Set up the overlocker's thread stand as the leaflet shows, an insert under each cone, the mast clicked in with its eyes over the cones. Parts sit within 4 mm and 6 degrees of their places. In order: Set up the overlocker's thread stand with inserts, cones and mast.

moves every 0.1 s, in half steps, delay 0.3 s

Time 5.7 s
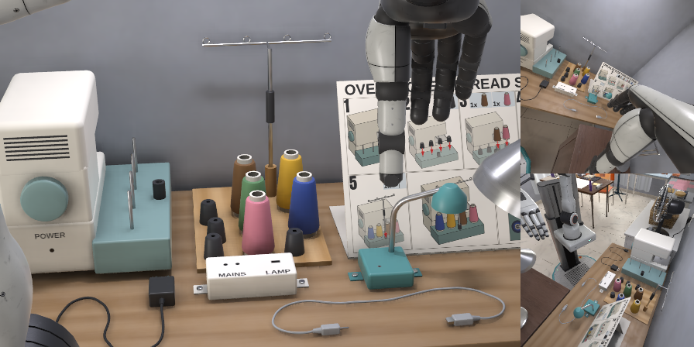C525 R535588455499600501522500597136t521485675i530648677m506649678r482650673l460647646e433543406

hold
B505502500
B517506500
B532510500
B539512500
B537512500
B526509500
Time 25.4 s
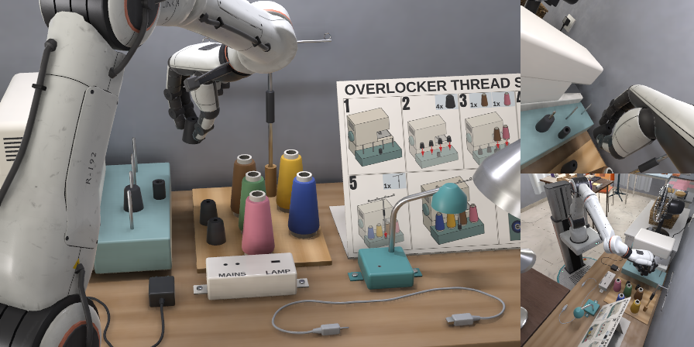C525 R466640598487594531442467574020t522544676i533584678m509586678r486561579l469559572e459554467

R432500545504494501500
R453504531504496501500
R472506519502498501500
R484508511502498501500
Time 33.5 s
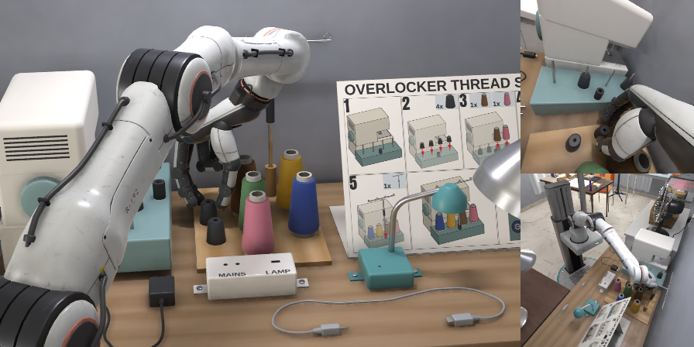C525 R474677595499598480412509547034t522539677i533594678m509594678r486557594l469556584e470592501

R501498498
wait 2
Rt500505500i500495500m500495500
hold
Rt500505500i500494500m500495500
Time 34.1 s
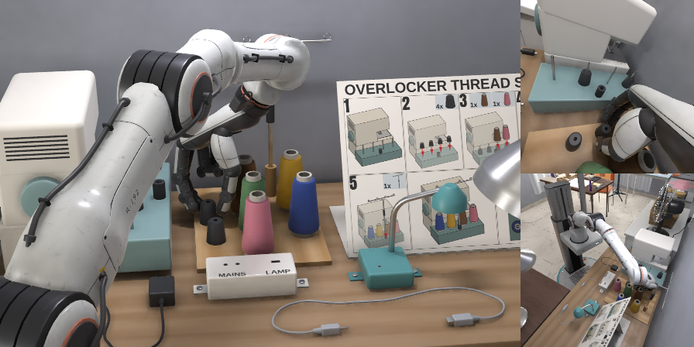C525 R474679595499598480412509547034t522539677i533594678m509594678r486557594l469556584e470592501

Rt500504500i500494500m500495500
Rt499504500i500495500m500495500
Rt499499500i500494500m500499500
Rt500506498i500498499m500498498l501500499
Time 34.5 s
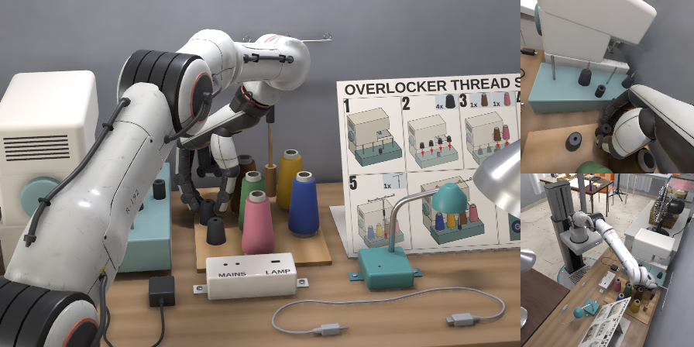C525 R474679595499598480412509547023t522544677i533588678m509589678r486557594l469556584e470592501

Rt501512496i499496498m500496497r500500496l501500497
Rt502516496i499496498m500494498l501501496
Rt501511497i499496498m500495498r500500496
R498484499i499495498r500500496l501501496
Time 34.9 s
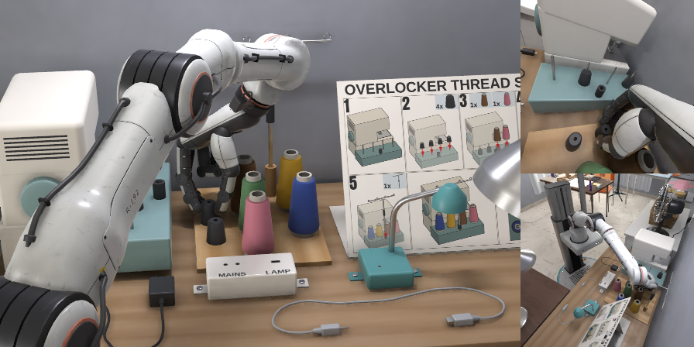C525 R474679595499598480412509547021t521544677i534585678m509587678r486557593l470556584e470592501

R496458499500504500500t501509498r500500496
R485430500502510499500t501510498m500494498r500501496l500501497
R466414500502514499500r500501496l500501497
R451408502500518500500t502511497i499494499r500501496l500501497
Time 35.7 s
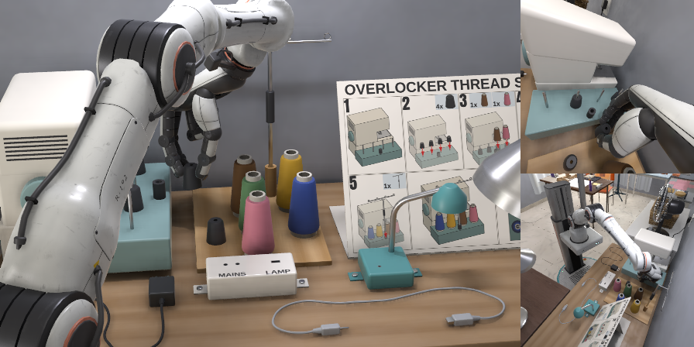C525 R466659596497598481419509558019t522546676i534586678m509587678r486558583l470558575e466581496

R432424503500518500500l500500499
R442438503502514501500t501514496r500502499
R461456501502510501500
R475470501501506502500
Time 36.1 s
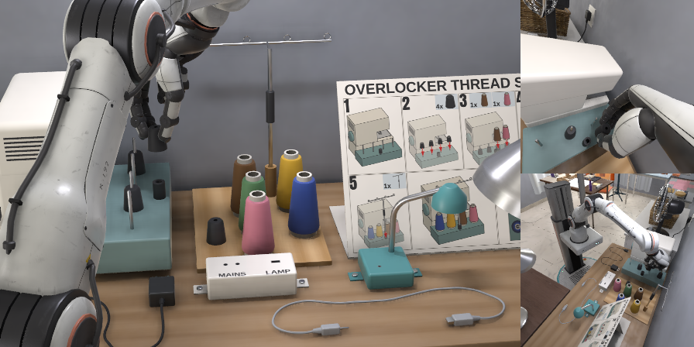C525 R451641597495598481428509568019t522546676i534586678m508587678r486559580l469559573e458571490

R485478500500504500500
R491486498t501511497m500494498
R493492498501502502500t501509497i499495498m500495498
R498496499
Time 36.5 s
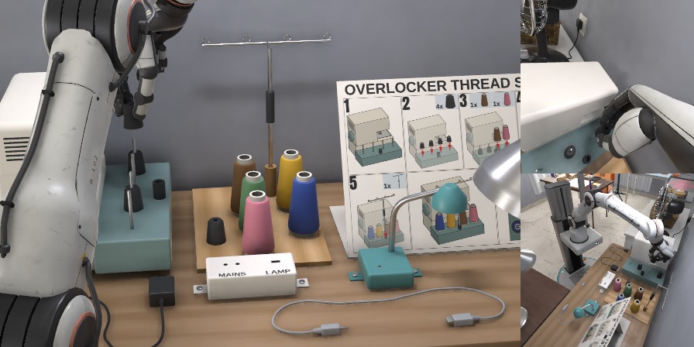C525 R443633598493598482433509573019t522546676i534586678m508587678r486561580l469559572e454567487

R499496498
Rt501510498i499495499
hold
hold
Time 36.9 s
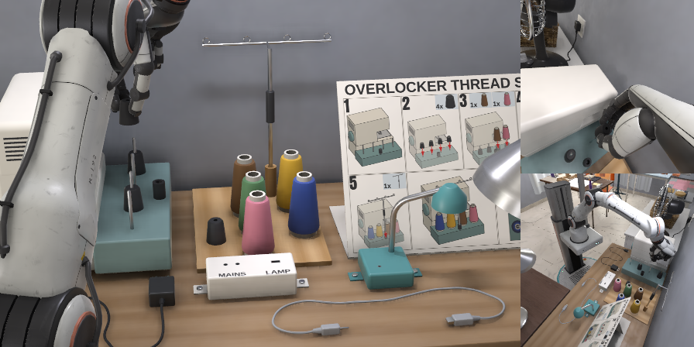C525 R441631598492598482433508574020t522545676i534586678m509587678r486561580l469559572e453566486

hold
hold
R503498497
hold
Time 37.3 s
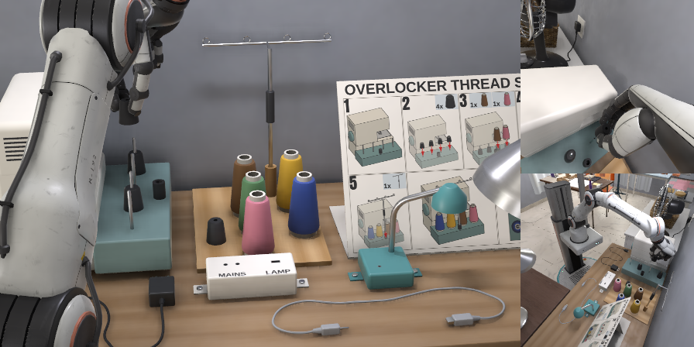C525 R441631598492598482433508574020t522546676i533586678m509587678r486561580l469559572e453566486

hold
hold
R501520498501500498500
R501544498
R501554496502500499500i499494498
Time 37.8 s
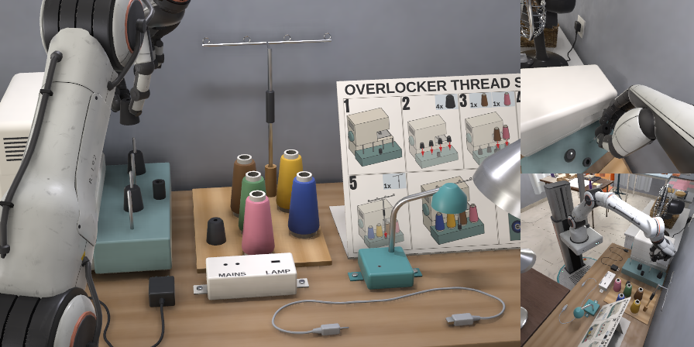C525 R441631598492598482433508574020t522546676i533586678m509587678r486561580l469559572e453566486

R501550498
R501542498502500501500t501511497
R501532498t501510497
R501526498t501511497
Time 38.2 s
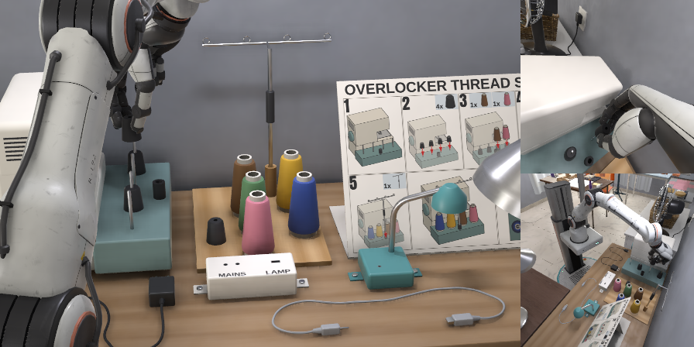C525 R442640598493598483433508574020t522545676i533586678m509587678r486561580l469559572e453566486

R501524498t501510497
R501514498
hold
R501496498
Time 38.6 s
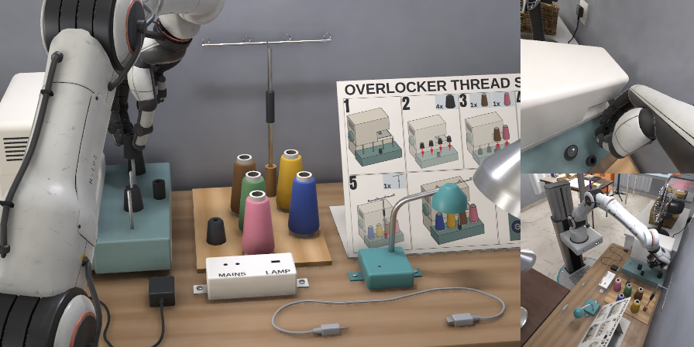C525 R442648598493598484433507574019t522546676i533586678m509587678r486561580l469559572e453567487

hold
R501500498
R501516498
R501534498
R501546498
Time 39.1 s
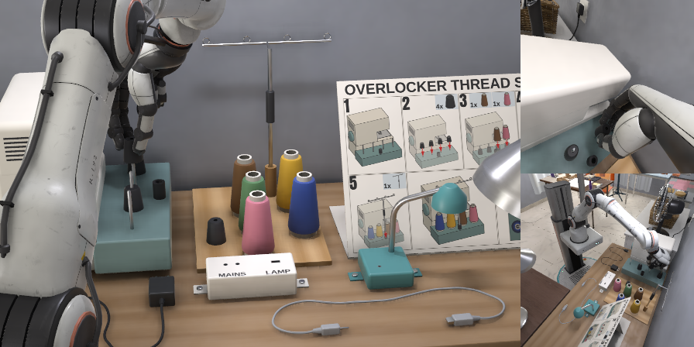C525 R442649598493598484433507574019t522546676i533586678m509587678r486561580l469559572e453567487

R501548498502500499500
R501546498t501511497
R501542498t501510498
R502524499t501511497
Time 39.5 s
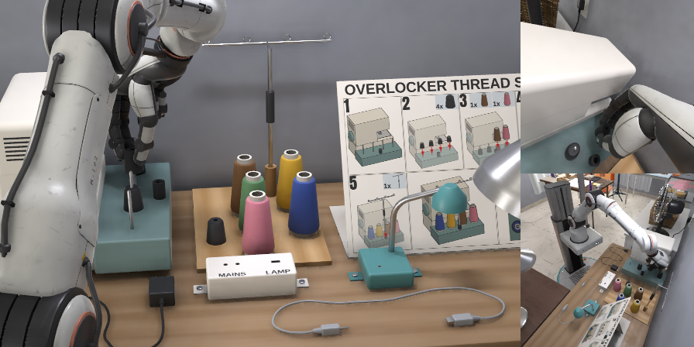C525 R442656598493598483433508574019t522546676i533586678m509587678r486561580l469559572e453568488

Rt501510498
Rm500496499
R501500498t501512496i499494498m500495498
Rt500510498i499495499m500496499
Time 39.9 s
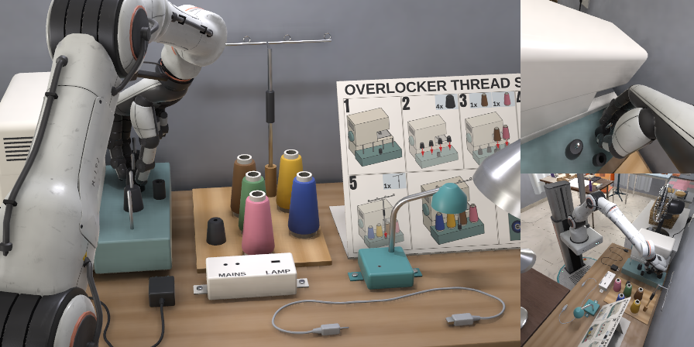C525 R442664598493598484433507574020t522545676i533585678m509587677r486561580l469559572e454569490

Rt500503499i500498499m500499499
R501498498t500499500i500501500m500501500
Rt500498500i500501500
Rt500498500i500502500m500502500
Rt500498500i500502500m500503500
Rt500496500i500504500m500504500
Rt500497500
R499494498i500504500r500498503l501498503
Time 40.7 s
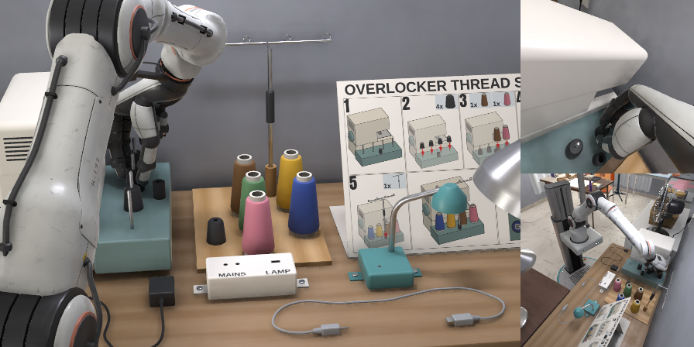C525 R442664598493599484434507574024t522543676i534588678m509589678r486561580l469559572e454569489

R499474498m500502500r500496505l500499505
R501448498t499499500i500502500r500497509l501497508
R507422496498496501500r500499505
R514416490496492501500r500500504l500500504
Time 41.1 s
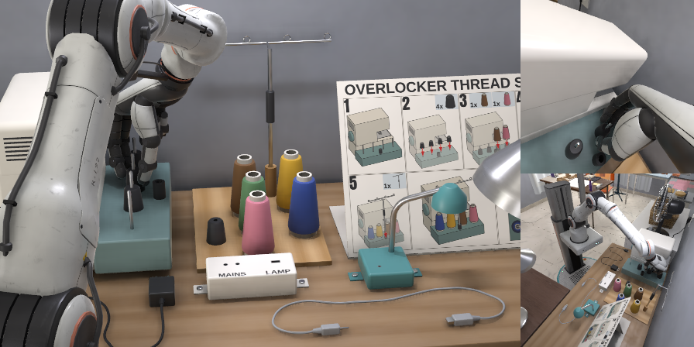C525 R442663598493598484434507574031t522540676i534592678m509592678r486560581l469558574e454569489

R541444475496488501500r500500503l501500502
R570482461495484504500l501499503
R583522457493482504500r500500503l501499503
R581544457493480504500r500500503
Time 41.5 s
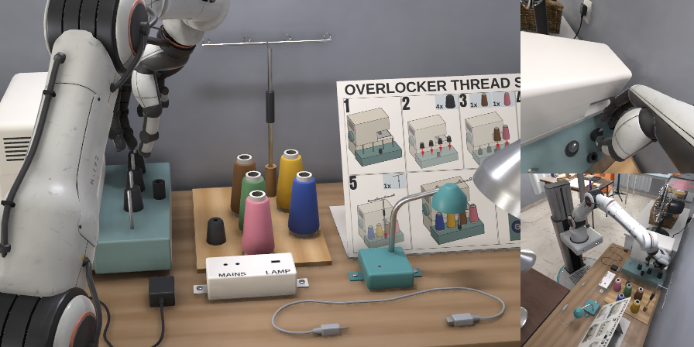C525 R444648597493598483430507571033t521539676i534593678m509594678r486557588l469557581e454567487

R577558456492480502500r500500503
R573560458492480502500
R572560460492482502500
R564556464492484502500
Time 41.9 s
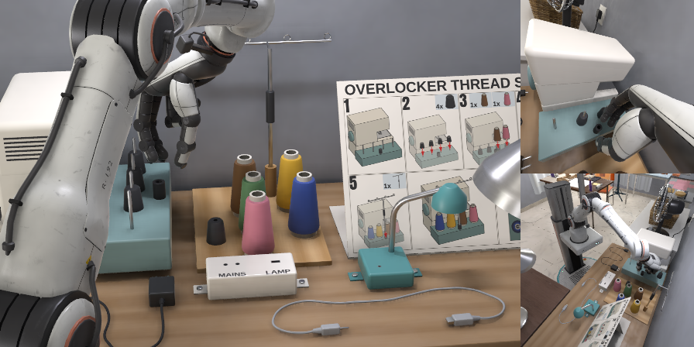C525 R460653588494598480421508561033t521539676i534593678m509594678r486557592l470556584e461569488

R554544470494486502500
R534528480496490501500
R517514487
R510508491
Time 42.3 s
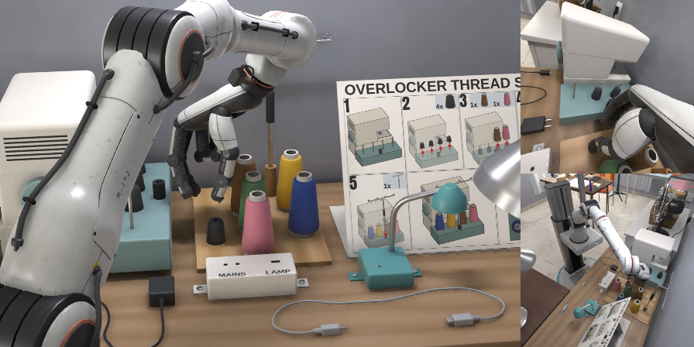C525 R475665580495597475414508550033t521539676i534593678m509594678r486557594l470556584e469576491

R507504494500498500500
R503502497
hold
hold
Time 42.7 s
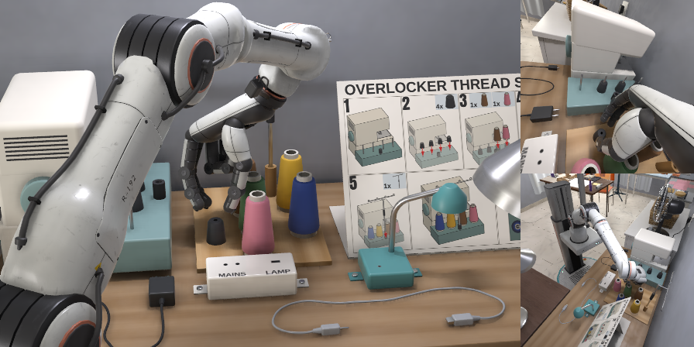C525 R479669578495596474412508547033t521539676i534593678m509594678r486557594l470556584e472579492

R499498498
hold
R499510498
R498528499498500501500
R496542499
R498544499
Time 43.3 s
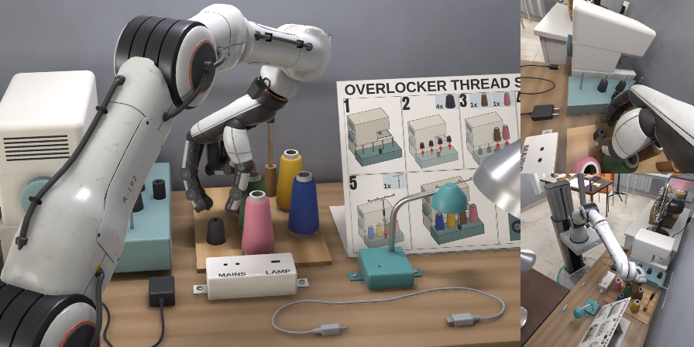C525 R479669578495596474412508547033t521539676i534593678m509594678r486557594l470556584e472579492

R499532498
hold
hold
hold
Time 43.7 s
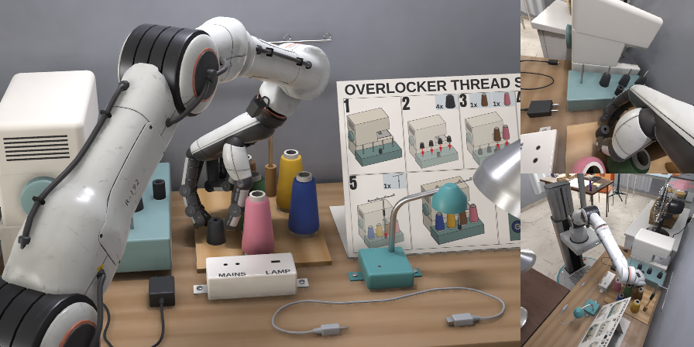C525 R478678577495596472412509546033t521539676i534593678m509594678r486557594l470556584e472583494

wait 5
Rt500505500i500495500m500496500
hold
Ri500495500m500496500
Rt500504500i500495500m500496500
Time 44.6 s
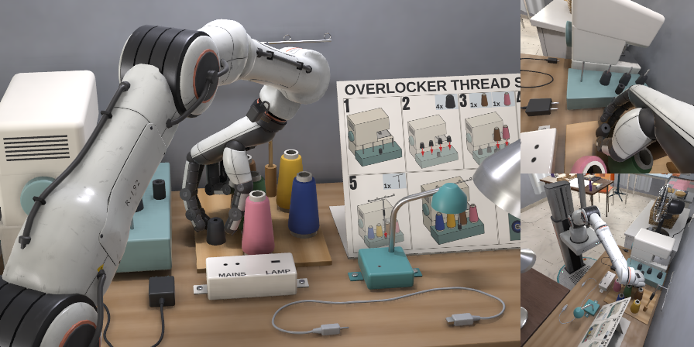C525 R479679578495596473412508547033t521539676i534593678m509594678r486557594l470556584e473583495

Rt500504500i500495500m500496500
Rt500501500i500494500m500496500
Rt500502499i499498499m500499499
Rt501509497i499497498m500497498r500500497l501500498
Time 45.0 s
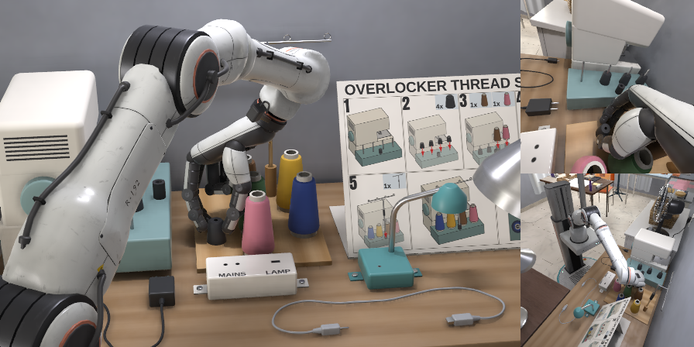C525 R479679578495596473412508547023t522544677i534588678m509589678r486557594l470556584e473583495

Rt501515496i499495498m500496498r500500496l501501496
Rt501516496i499493498m500494498r500500496
R498488499500504500500t501514496r500500496l501501496
R495472497500508500500r500500496l501501497
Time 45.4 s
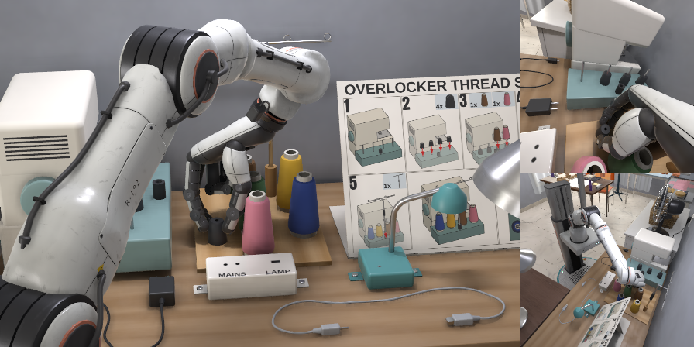C525 R479678578495596473412508547021t522544676i534586678m509587677r486557593l470556584e473583495

R491456492502516499500m499492497r500500496l500501497
R483448486502528499500r500501496l500501497
R474446483500534500500
R470448482500536500500r500501496l500501497
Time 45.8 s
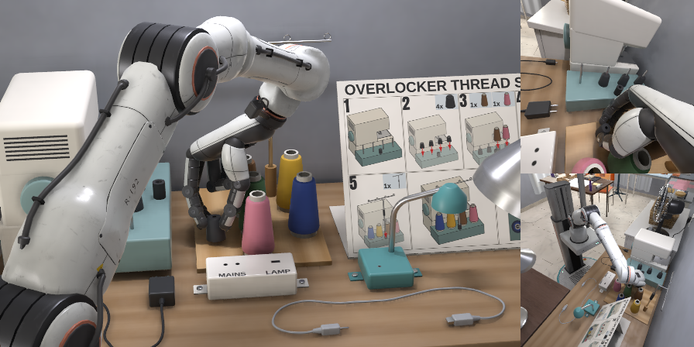C525 R478676578494596473413508549018t522547676i534586678m509588678r486557588l470557579e472581493

R467450481500536500500
R467450479502536499500t500511497r499501497l500501497
R467452479502536499500
R465452479500536500500r499502498
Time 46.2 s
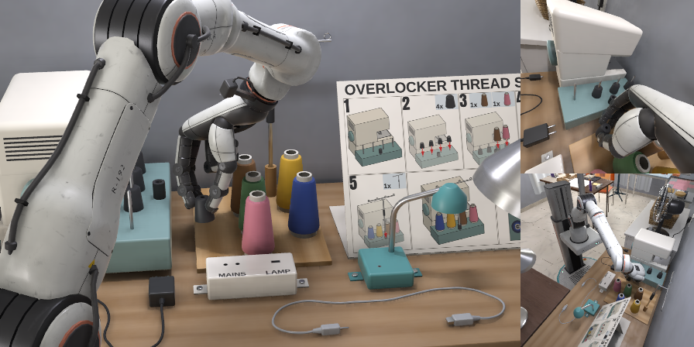C525 R473665575488596475427509568018t522548676i534585678m508588678r486558584l470558575e467568483

R465452479500536500500
R464452477502536499500
R464452477502534499500r500502499
R464454477500534500500
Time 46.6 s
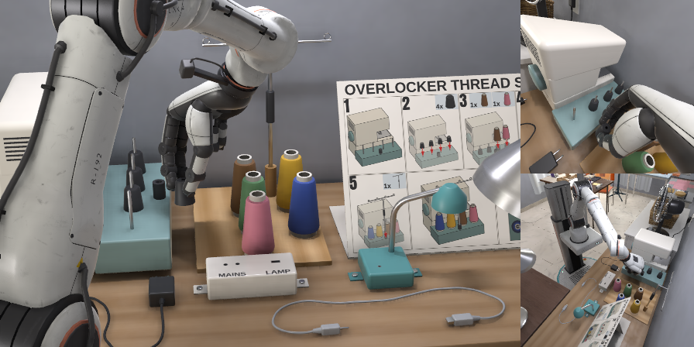C525 R465655571482596479449509586018t522547676i534585678m508588678r486559580l469559573e460555469

R464454477500536500500
R464452477500536500500
R465452479500534500500
R467456481500532500500
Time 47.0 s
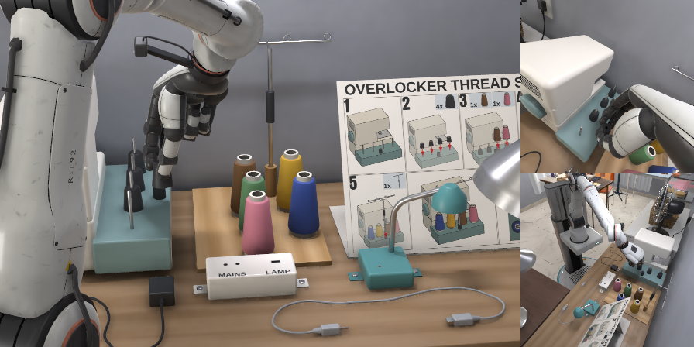C525 R457645567477596485474508596018t522547676i534585678m508588678r486561579l469559572e452547454

R472464481500528500500
R479472485500520500500
R485480492499512498500
R492488494499508498500
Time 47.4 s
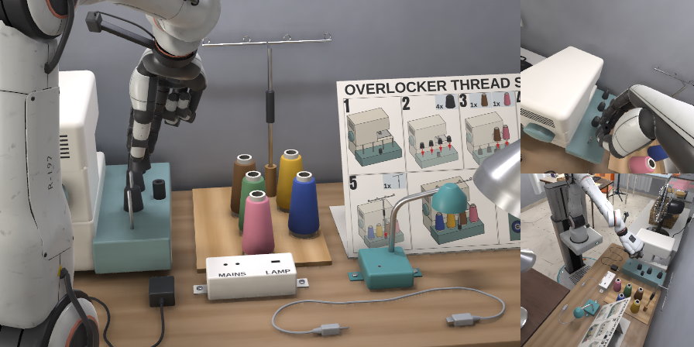C525 R450636563474596492500508600018t522547676i534585678m508588678r486561579l469559572e445543439

R494494495
R497496497498502501500
R499496498
R499496498500500500500
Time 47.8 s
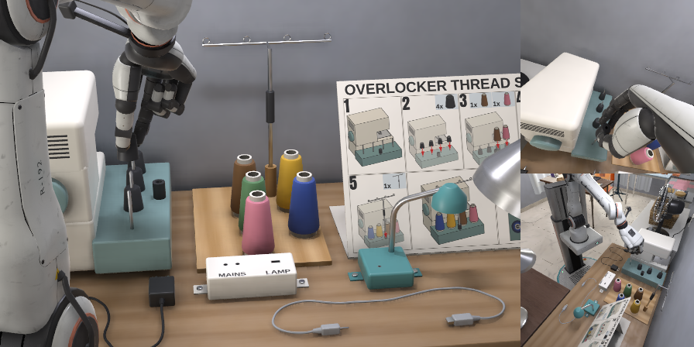C525 R446632561474596495512508599018t522547676i534585678m508588678r486561579l469559572e442542433

hold
hold
hold
R501522496506498498500
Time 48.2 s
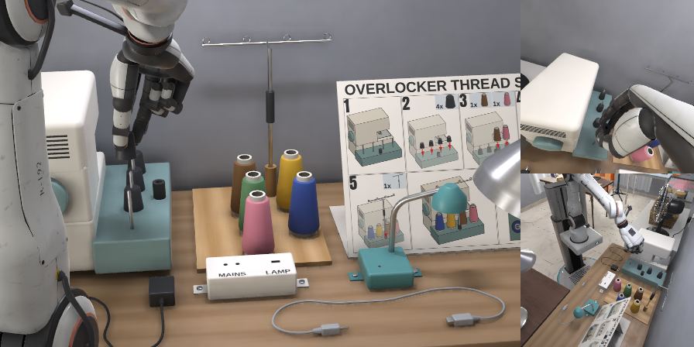C525 R445631561474596495513509599018t522547676i534585678m508588678r486561579l469559572e442542432

R499544496512494497500t499511497
R496552495513490496500
R498548494513492496500
R501542496510496497500
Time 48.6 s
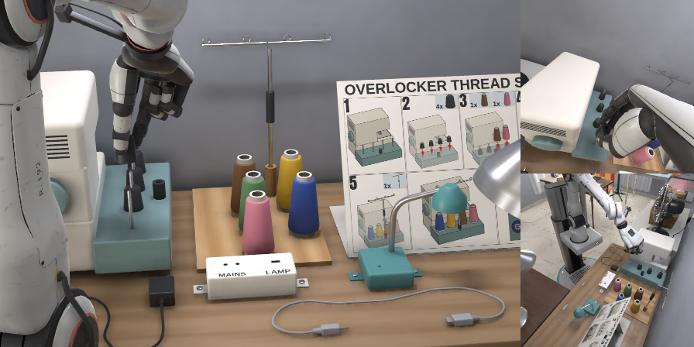C525 R445634561475597497512506599018t522547676i534585678m508588678r486561579l469559572e442542432

R501532498
R501526498
R501524498
R501514498
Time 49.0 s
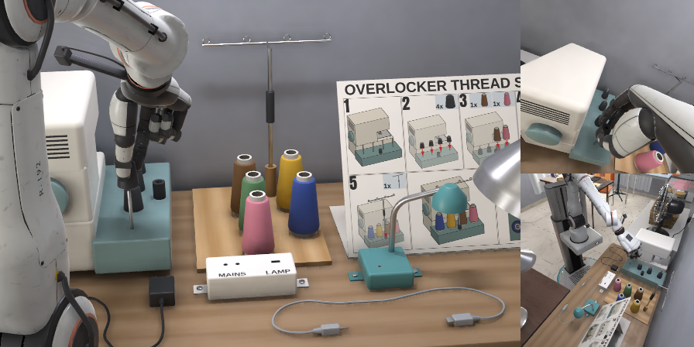C525 R445644561477597503507498600018t521547676i534585678m508588678r486561579l469559572e442542432

hold
hold
R499516498
R499536498
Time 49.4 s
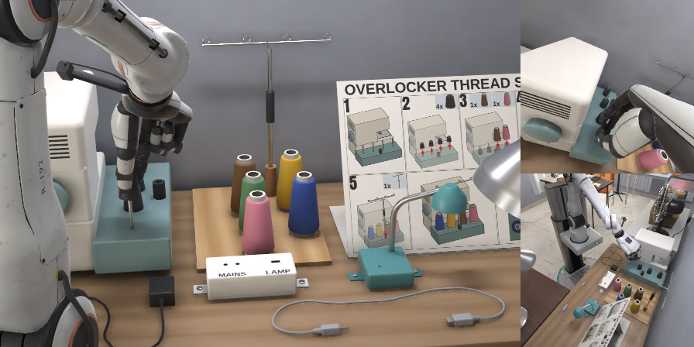C525 R445648561477597504507498600018t521547676i534585678m508588678r486561579l469559572e443543434

R500548500i498493498m501492496
R500548500
R501546498
R501540498
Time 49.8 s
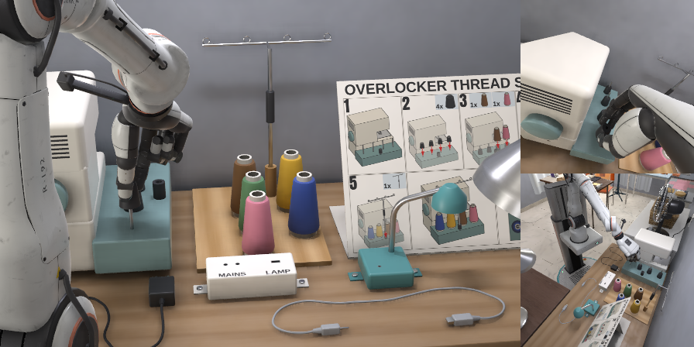C525 R445655561477597503507498600018t521547676i534585678m508588678r486561579l469559572e443543437

R499522498
R499506498
hold
hold
